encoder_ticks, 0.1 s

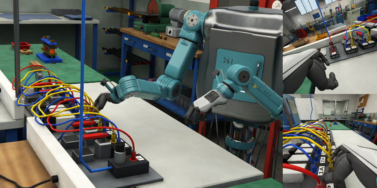R joints 22 9 -1 89 -45 -106 135, 458 -460 74, 44 -47 -76, -73 -68 0, 16, tips 17 25 107, 17 69 108, 6 43 74. L joints 33 11 -35 111 24 -84 41, 473 14 152, -7 -36 -93, -98 19 -1, 16, tips 17 -25 106, 17 -69 107, 7 -43 74. Torso joints 384. Base. Camera 1672 646 633, -78 -56 -28, -59 80 6
2301,2152,2037,3060,1532,845,3584,16,17,25,107,17,69,108,6,43,74,2425,2177,1651,3311,2322,1091,2519,16,17,-25,106,17,-69,107,7,-43,74,384,0,0,2048

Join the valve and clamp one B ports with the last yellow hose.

2296,2150,2034,3081,1527,832,3576,16,17,25,107,17,69,108,6,43,75,2425,2177,1651,3311,2322,1091,2518,16,16,-25,107,17,-69,107,7,-43,73,384,0,0,2048
